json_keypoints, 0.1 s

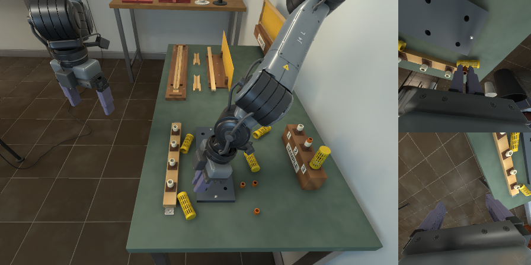R 392 36 221, 0 0 -100, 0 100 0, 94. L 450 358 88, 17 -27 -95, 86 51 1, 12. Base. Camera 732 436 576, -67 -20 -71, -31 95 3
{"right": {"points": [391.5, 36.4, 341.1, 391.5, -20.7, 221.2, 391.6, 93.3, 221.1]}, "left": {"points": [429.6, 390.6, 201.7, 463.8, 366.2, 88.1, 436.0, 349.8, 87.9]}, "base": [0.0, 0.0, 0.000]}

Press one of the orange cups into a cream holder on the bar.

{"right": {"points": [391.5, 36.4, 340.9, 391.5, -20.6, 220.8, 391.5, 93.4, 220.9]}, "left": {"points": [432.0, 344.9, 200.5, 456.7, 311.8, 87.3, 438.1, 304.0, 87.4]}, "base": [-0.2, 0.1, 0.000]}
